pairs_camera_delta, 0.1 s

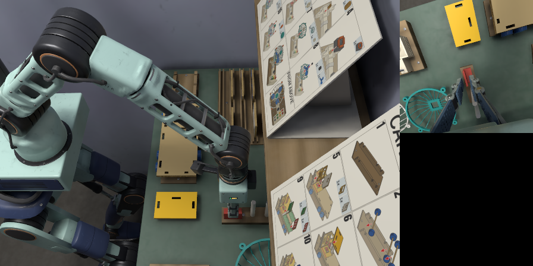R 84 188 1020, 7 57 82, 3 -82 57, 19. Base. Camera 1024, -7 -57 -82

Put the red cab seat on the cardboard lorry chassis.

position x=+0 y=+1 z=+1 rotation rx=-0.2 ry=+0.5 rz=+0.0 | base forward=+0 left=+0 turn_left=+0.0
